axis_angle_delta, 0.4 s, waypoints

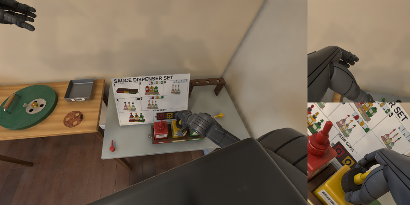R 346 -251 150, 0 0 -100, 100 -6 0, 46, tips 12 10 105, 20 69 105, 5 68 105, -8 35 47, -18 35 43. L 561 143 611, 7 -81 -58, -99 -11 2, 81, tips 13 10 103, 18 -89 104, 3 -89 105, -11 -90 102, -24 -88 86. Base. Head -20 56. Camera 119 -24 768, 53 -19 -83, -34 -94 0

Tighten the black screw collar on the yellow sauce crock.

right position: -0.1 0.0 -0.1; rotation: 0.01 0.00 1.00 50.3; gripper: 5.4; thumb: 0.1 -0.3 0.0; index: 0.0 0.4 0.0; middle: 0.0 0.4 0.0; ring: 0.0 -0.1 0.5; little: 0.0 -0.2 0.4
left position: 0.1 -0.1 0.0; rotation: 1.00 0.02 0.03 0.1
base: 0.0 0.0 0.0
